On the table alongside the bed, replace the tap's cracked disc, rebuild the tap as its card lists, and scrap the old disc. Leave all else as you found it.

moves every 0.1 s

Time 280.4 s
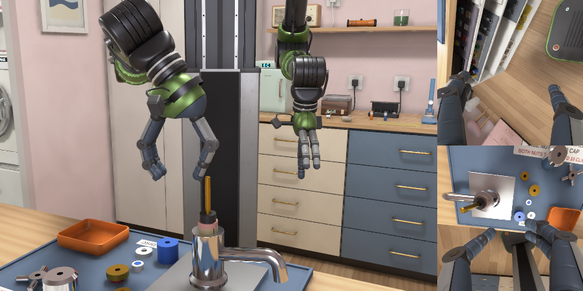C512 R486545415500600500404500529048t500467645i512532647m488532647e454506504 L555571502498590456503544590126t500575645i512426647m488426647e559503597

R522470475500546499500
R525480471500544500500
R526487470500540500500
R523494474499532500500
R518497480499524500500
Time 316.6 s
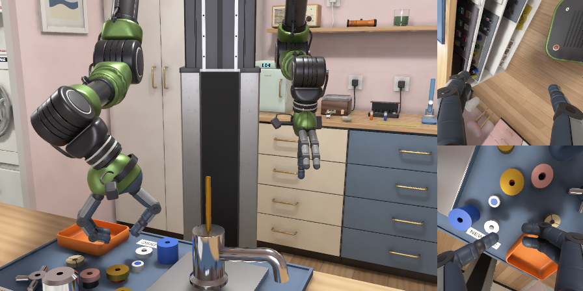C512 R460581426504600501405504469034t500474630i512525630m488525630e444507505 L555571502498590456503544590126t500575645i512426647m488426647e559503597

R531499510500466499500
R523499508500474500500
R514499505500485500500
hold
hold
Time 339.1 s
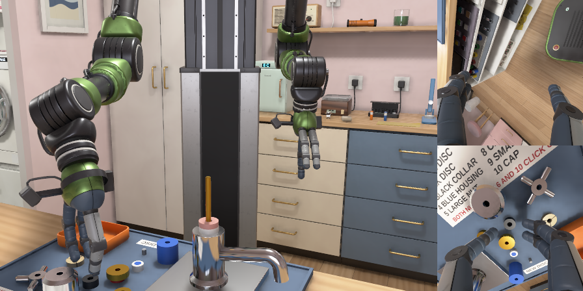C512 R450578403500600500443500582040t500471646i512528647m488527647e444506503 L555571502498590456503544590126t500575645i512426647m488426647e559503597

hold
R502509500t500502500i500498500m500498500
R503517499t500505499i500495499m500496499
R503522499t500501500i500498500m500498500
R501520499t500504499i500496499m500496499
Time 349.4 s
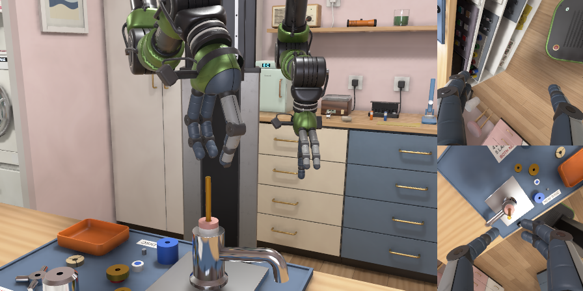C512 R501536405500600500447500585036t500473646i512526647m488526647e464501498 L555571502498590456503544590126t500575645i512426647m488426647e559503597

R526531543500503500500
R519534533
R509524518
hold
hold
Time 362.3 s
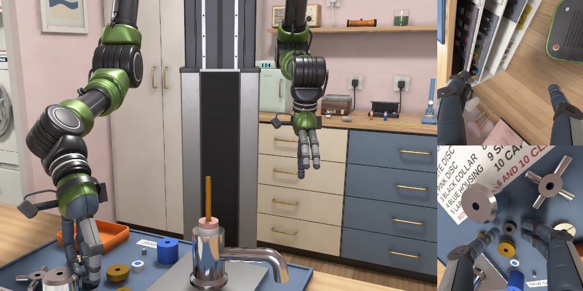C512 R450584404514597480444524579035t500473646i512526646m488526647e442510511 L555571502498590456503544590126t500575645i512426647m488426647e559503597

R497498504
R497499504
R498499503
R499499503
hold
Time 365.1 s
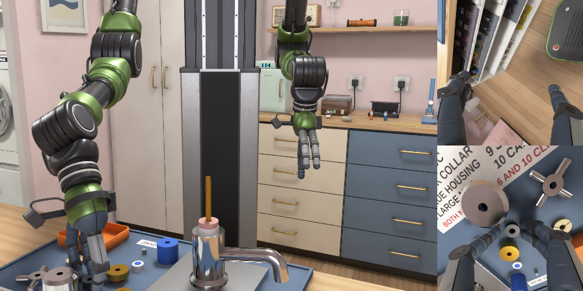C512 R451586402500600500442500582032t500476645i512524646m488525647e444503499 L555571502498590456503544590126t500575645i512426647m488426647e559503597

Rt500505500i500495500m500494499
Rt500505500i500495500m500494499
Rt500505500i500495500m500494499
Rt500505500i500495500m500495500
Rt500501500i500498500m500495500
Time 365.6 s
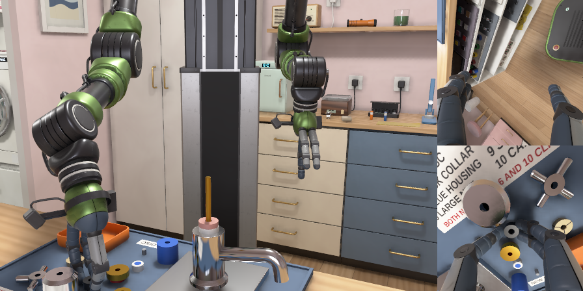C512 R451586402500600500442500582018t500482646i512517647m488518646e444503499 L555571502498590456503544590126t500575645i512426647m488426647e559503597

Rt500502500m500499500
Rt500505498i500496499m500498499
Rt500510496i500494498m500496498
Rt500511495i500492497m500494497
Rt500510496
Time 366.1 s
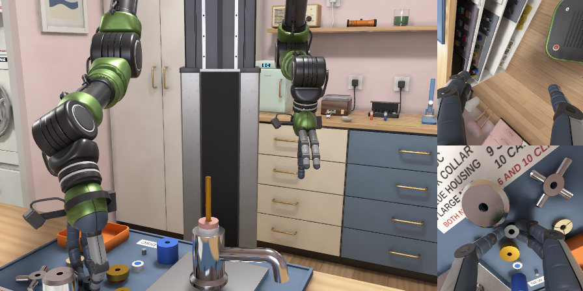C512 R451586402500600500442500582016t500484645i512516647m488517646e444503499 L555571502498590456503544590126t500575645i512426647m488426647e559503597

Rm500493498
R500493501t500509497
R501483501
R507468500
R518455500
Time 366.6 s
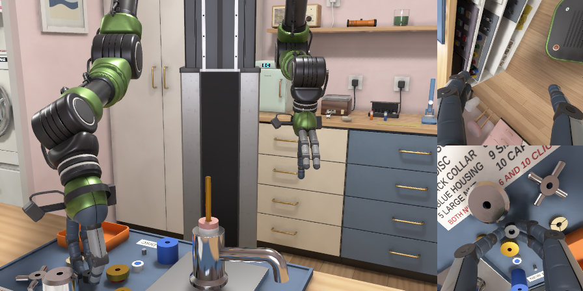C512 R452582402500600500442500582016t500484645i512517647m488517646e445504500 L555571502498590456503544590126t500575645i512426647m488426647e559503597

R529444500
R538439501
R543436501
R545436500
R548438499
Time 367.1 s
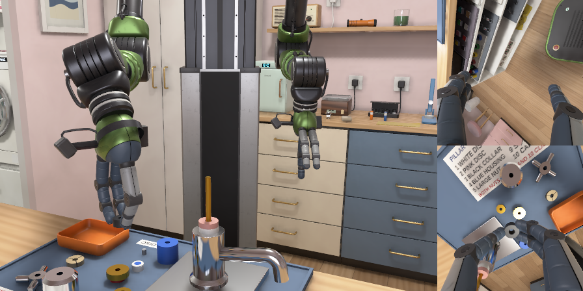C512 R466557402500600500442500582016t500484645i512517647m488517646e450506503 L555571502498590456503544590126t500575645i512426647m488426647e559503597

R552443500
R557453500
R561466500
R557480500
R547491501
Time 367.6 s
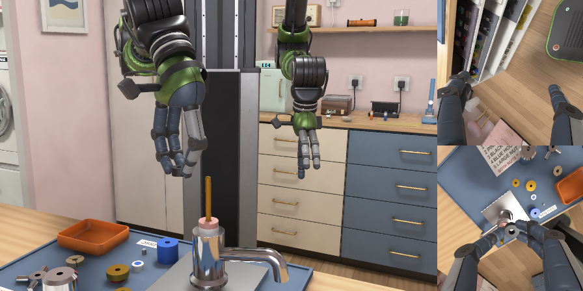C512 R490539401500600500442500582016t500484645i512517647m488517646e459502498 L555571502498590456503544590126t500575645i512426647m488426647e559503597

R531497501
R516499501
hold
hold
hold
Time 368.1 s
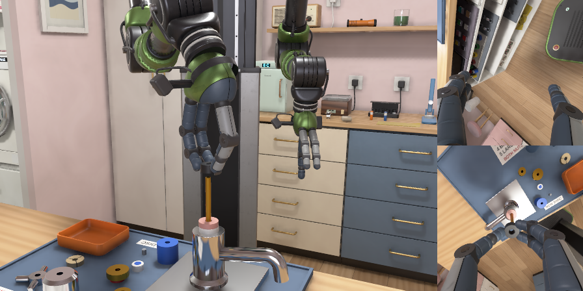C512 R498539401500600500442500582016t500484645i512517647m488517646e463500497 L555571502498590456503544590126t500575645i512426647m488426647e559503597

hold
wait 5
R499502501
R499505501
hold
hold
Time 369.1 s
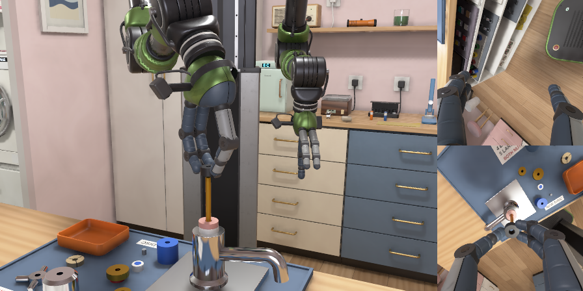C512 R498540401500600500442500582016t500484645i512517647m488517646e463500497 L555571502498590456503544590126t500575645i512426647m488426647e559503597

Rt500508498i500491497m500492497
hold
hold
R499502502
R498506502
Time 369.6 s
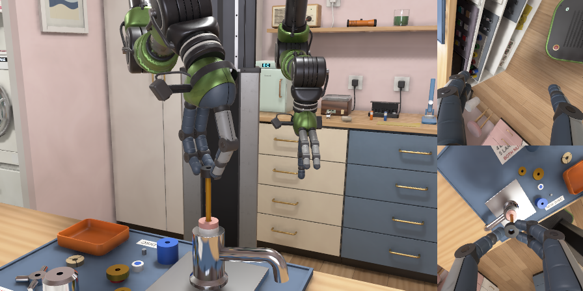C512 R498541401500600500442500582016t500483646i512516646m488517646e463500497 L555571502498590456503544590126t500575645i512426647m488426647e559503597

R498515502
R499523502
R499533501
R500538501
R500535501
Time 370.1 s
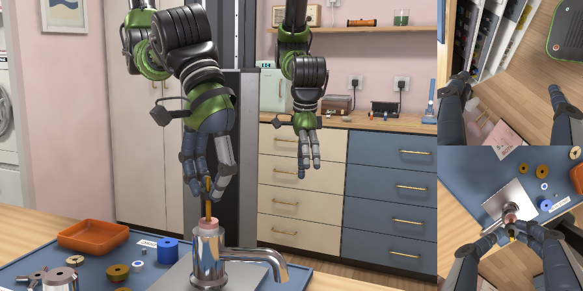C512 R497551401500600500442500582016t500483646i512516646m488516646e462501498 L555571502498590456503544590126t500575645i512426647m488426647e559503597

R500527501
R499516501
hold
hold
hold
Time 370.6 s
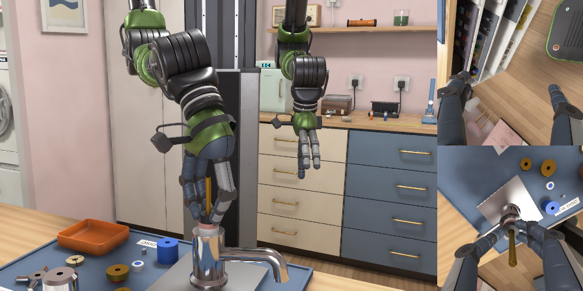C512 R497558401500600500442500582016t500483646i512516646m488516646e462502499 L555571502498590456503544590126t500575645i512426647m488426647e559503597

R500499501500501500500t500507498i500494498m500495499
R500499501500502500500t500502499i500498499m500498499
R500499501500503500500t500499500i500501500m500501500
R500499501500503500500t500498500i500502500m500502500
R500498501500504500500t500497500i500503500m500503500
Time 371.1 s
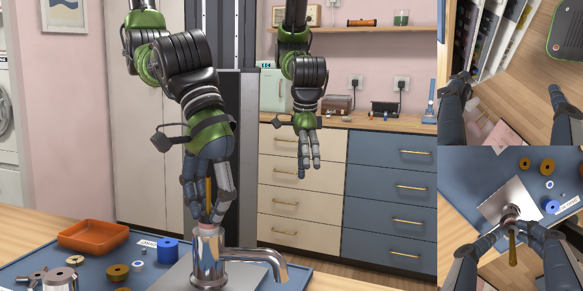C512 R497558401500600500445500583019t500482646i512518647m488518646e462502499 L555571502498590456503544590126t500575645i512426647m488426647e559503597

R500495501t500496500i500504500m500504500
R499484501500503500500t500488500i500512500m500512500
R499471501t500487500i500513500m500512500
R499456501i500510500
R499448502500499500500
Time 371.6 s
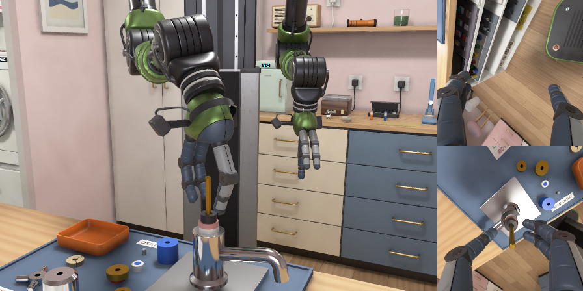C512 R497551401500600500448500585045t500468646i512530647m488530646e462502499 L555571502498590456503544590126t500575645i512426647m488426647e559503597

R495448506500494500500
R490456513500487500500
R481478523500474500500
R474502531500463500500
R473523532500454500500
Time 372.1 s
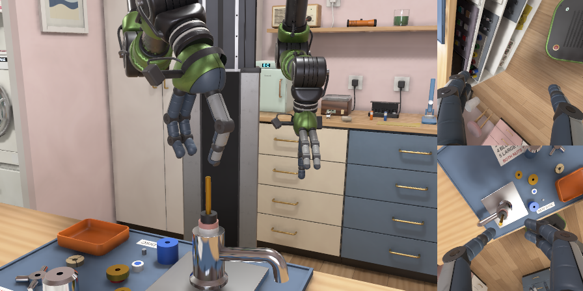C512 R493537407500600500429500570048t500467646i512532647m488532646e459503501 L555571502498590456503544590126t500575645i512426647m488426647e559503597

R477533528500451500500
R482541523500450500500
R484547520501450500500
R485551518501450499500
R486552518500450499500
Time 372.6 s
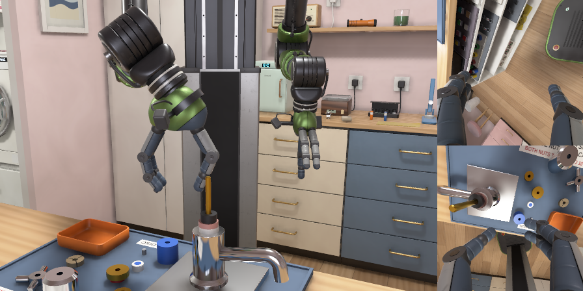C512 R484554417499600500400499507048t500467646i512532647m488532646e454506503 L555571502498590456503544590126t500575645i512426647m488426647e559503597

R486551517500451499500
R487548517500455499500
R489539514500463500500
R492528511500472500500
R495516507500483500500
